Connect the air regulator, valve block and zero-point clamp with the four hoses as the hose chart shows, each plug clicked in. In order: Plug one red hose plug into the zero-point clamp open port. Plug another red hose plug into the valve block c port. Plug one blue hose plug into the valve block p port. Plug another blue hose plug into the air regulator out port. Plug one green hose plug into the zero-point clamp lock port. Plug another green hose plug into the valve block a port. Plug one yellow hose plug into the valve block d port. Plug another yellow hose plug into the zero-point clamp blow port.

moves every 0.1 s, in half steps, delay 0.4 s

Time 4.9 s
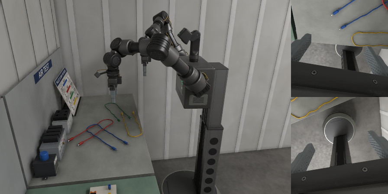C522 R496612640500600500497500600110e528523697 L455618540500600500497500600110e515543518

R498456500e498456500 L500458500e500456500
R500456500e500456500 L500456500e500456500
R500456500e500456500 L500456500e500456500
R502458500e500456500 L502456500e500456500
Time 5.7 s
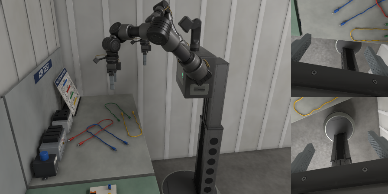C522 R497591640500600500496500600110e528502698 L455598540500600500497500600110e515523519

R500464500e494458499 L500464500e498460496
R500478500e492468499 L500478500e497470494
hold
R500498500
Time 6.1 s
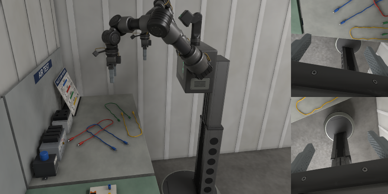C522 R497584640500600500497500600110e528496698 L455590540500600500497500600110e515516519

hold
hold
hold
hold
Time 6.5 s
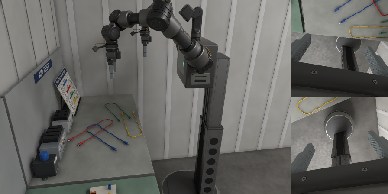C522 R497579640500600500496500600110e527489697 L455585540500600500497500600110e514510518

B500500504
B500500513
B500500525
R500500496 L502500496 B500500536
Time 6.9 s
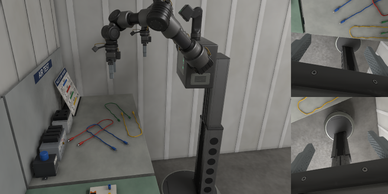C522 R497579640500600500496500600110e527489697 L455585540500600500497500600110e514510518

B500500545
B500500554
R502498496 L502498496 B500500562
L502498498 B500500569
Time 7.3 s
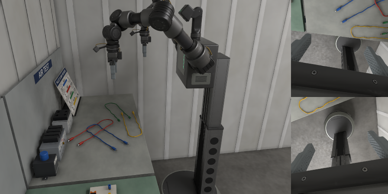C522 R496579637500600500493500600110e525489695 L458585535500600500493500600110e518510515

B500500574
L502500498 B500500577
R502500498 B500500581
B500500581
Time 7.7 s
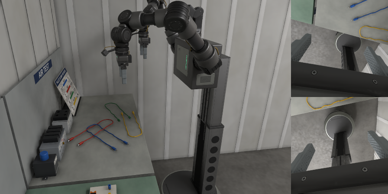C522 R494579622500600500478500597110e514489684 L473585515500600500478500598110e536510505

B500500579
B500500577
B500500573
B500500566
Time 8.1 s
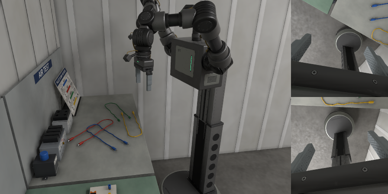C522 R497579600500600500456500590110e501489664 L500585491500600500456500590110e564510495

B500500559
B500500551
R498500502 B500500541
L496500504 B500500532
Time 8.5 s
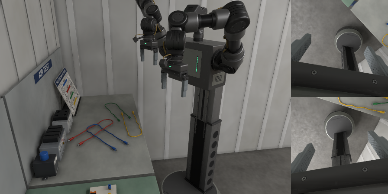C522 R504579578500600500437500577110e494489643 L532585473500600501437500578110e593510492

R496500504 B500500521
B500500510
L496498504 B505500510
B515500522
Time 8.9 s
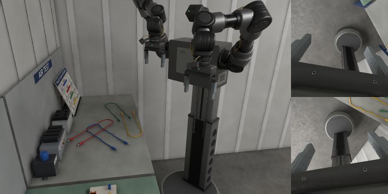C522 R512579565500600500425500567110e491489627 L556585466500600500426500567110e613510494

L498500496 B528501539
B537502554
B543502562
R504502484 L504508486 B544502563
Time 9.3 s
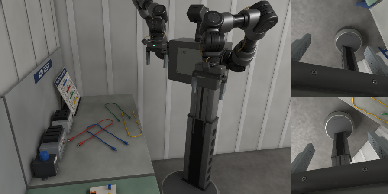C522 R514579562500600500422500563110e491489622 L563585465500600500423500563110e618510494

B541502558
B533502549
L502492514 B522501532
R500496516 L498492514 B510500513
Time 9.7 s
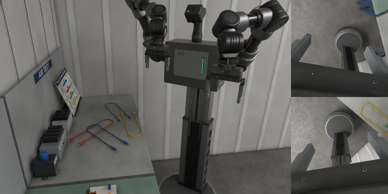C522 R514579539500600500414500551110e483489596 L577585450500600500414500551110e628510488

R496498514 L495494511
hold
hold
hold
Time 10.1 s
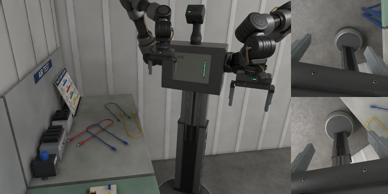C522 R519579516500600501407500538110e480489569 L594586437500600501408499538110e638510483

R503500494
hold
hold
hold
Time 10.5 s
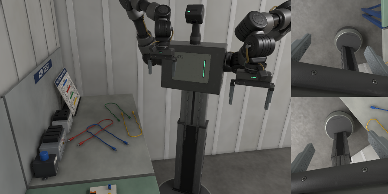C522 R518579518500600500407500538110e479489568 L593585438500600500408500538110e638510483

hold
hold
hold
hold
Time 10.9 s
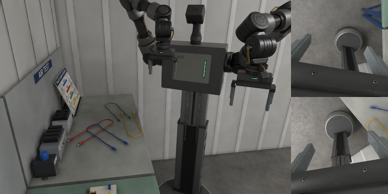C522 R519579516500600500407500538110e479489568 L594585437500600501408500538110e638510483

R502502498500504498500
R500502498500510498500
R498504496498514496500
R499504492498518496500
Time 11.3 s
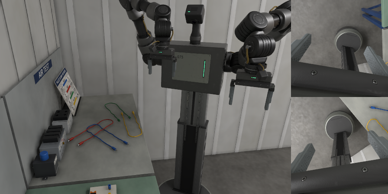C522 R519579517500600500407500538110e479489568 L593585438500600500408500538110e638510483

R499508488499524494500e478516485
R502510486499530492500e470520482
R502510484499534490500e466524482
R500512484501540488500e466524482
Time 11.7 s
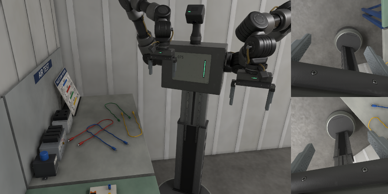C522 R519579516501600500410501543110e478490567 L593585438500600500408500538110e638510483

R498512482501544488500e462530480
R496514481502550486500e460534477
R495516477504554486500e456538479
R495518475506560485500e454542479
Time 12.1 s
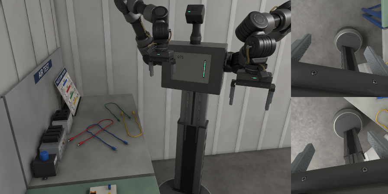C522 R519581514506600499420506559110e473494564 L593585437500600500408500538110e638510483

R491522475508564483500e452546478
R489522475508570481500e448550480
R485524472510574481500e446556482
R483528472514578479500e446562482
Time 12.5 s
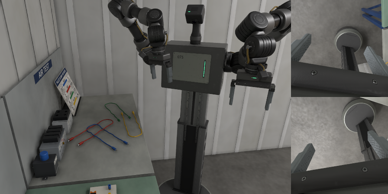C522 R519584510515599497445511583110e465500560 L593585438500600500408500538110e638510483

R479530473517580478500e447566486
R475532473519584478500e447568490
R471536473523588478500e447570492
R465540474525592477500e448574496
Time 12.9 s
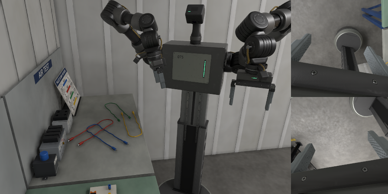C522 R516588504524597493491509599110e455510556 L593585437500600500408500538110e638510483

R461544475527594475500e447578502
R454548479531598475500e449580506
R450550482533600476500e452580511
R445554486535600476500e456580515
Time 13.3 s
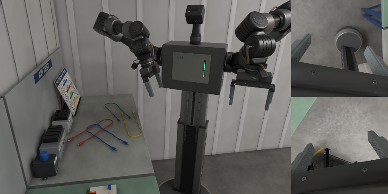C522 R512595499534593489547493588110e445523553 L593585438500600500408500538110e638510483

R443560489537600476500e458584519
R438564495539602476500e461582524
R434568501541604476500e464576530
R429570506541604478500e466572536
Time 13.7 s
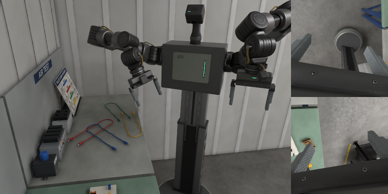C522 R503604494540590483587468536110e435539554 L593585438500600500408500538110e638510483

R426572514541604478500e469572541
R425574522540604480500e471574543
R424576530540604482500e475568545
R423576536540602482500e480558550
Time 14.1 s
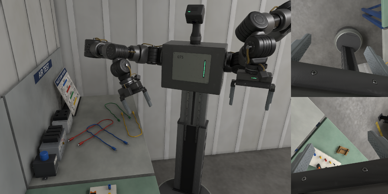C522 R489618492541588478576453454110e425559560 L593585438500600500408500538110e638510483

R423576542538600484500e482552554
R424572548536596486500e484550553
R423572556535596490500e488550553
R425568560535594492500e490544553
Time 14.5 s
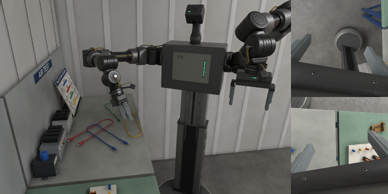C522 R476631496537590475526465410110e421570567 L593585438500600500408500538110e638510483

R428564564533590494500e492536549
R432560567531588493500e492528551
R436554569528584497500e494524552
R440550572526580499500e496524550
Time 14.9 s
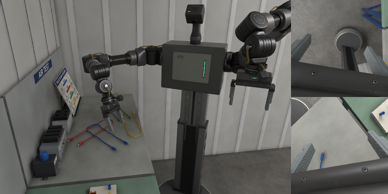C522 R458648507528593477452493413110e417582580 L593585438500600500408500538110e638510482

R442544570524574501500e497516546
R446540570522570502500e499516544
R450536569520564504500
R454530565517560506500
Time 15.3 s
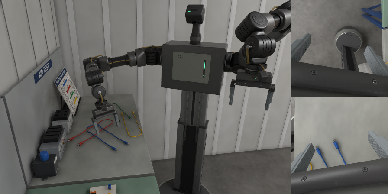C522 R446659518520596482414509450110e416586588 L593585438500600500408500538110e638510483

R459526560515554506500
R463520556513548506500e501508530
R468518551511542505500
R471514545511538505500
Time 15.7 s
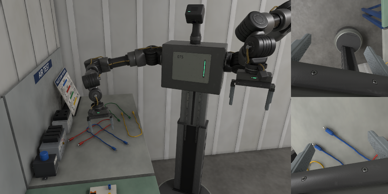C522 R435667532512599489401512498110e416589597 L593585438500600500408500538110e638510483

R475510539509532505500
R482508532507526505500
R487506527506520505500
R490504517504514502500
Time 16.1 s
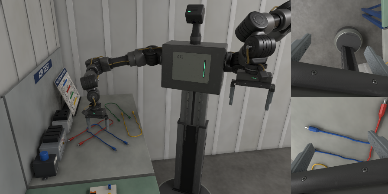C522 R427671543505600496406506533110e416590604 L593585438500600500408500538110e638510483

R495502509
hold
R500500502
hold
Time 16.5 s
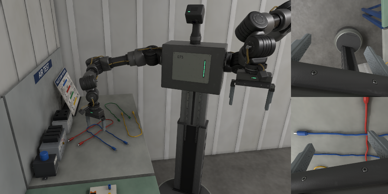C522 R423673550502600501414501551110e416590607 L593585438500600500408500538110e638510483

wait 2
R475508505496500504460
R448516512491500507460
R423522521489502509460
R413524522487500509460
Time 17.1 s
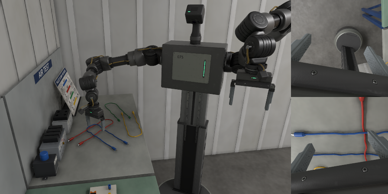C522 R422674551501600501415500553110e416590608 L593585438500600500408500538110e638510483

R407526524487500509460
R405526523485500510464
R405526523485500510500
R407526524485500510500
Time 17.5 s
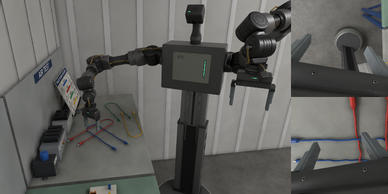C522 R414676553498600497416500554079e416588612 L593585437500600500408500538110e638510483

R413526520487500509500
R425522520489500509500
R452512511491500507500
R481504504496500504500
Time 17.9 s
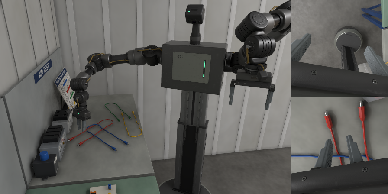C522 R395682558492599488416500554028e416587619 L593585438500600500408500538110e638510483

hold
hold
hold
hold
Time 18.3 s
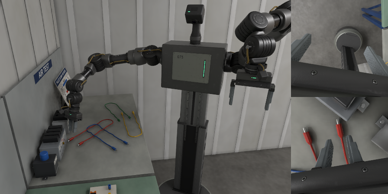C522 R380686561487597480415500553028e417588621 L593585438500600500408500538110e638510483

R499526492498500500492
R498550486498500502500
R496558483498500502500
R493546487
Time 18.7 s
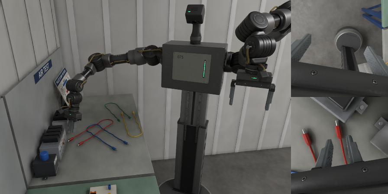C522 R380686561487597480416500554028e417588621 L593585438500600500408500538110e638510483

R497534492
R499522494
R498510500
R500504500
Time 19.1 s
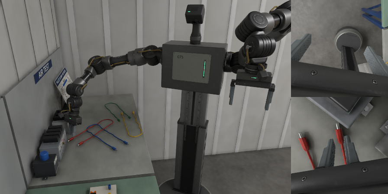C522 R380694559486597478416500554020e417592618 L593585438500600500408500538110e638510483

hold
R502500500500500500480
hold
hold
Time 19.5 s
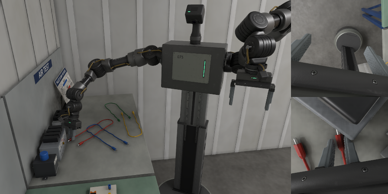C522 R379699558486597478416500554020e418596615 L593585438500600500408500538110e638510483

hold
hold
hold
R502472504500506500500
